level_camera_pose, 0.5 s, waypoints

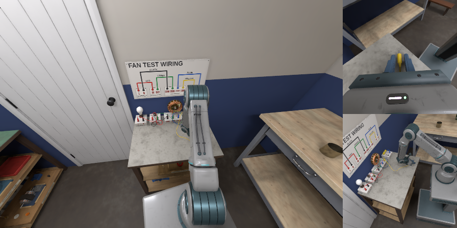R 254 748 446, 65 64 -40, -52 0 -85, 24. Base. Head -16 42. Camera 771, 0 67 74, 100 0 0
R564687361565564460448500415024 B500500500 E500500

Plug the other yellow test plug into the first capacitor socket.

R564689361565565461448500414024 E500499
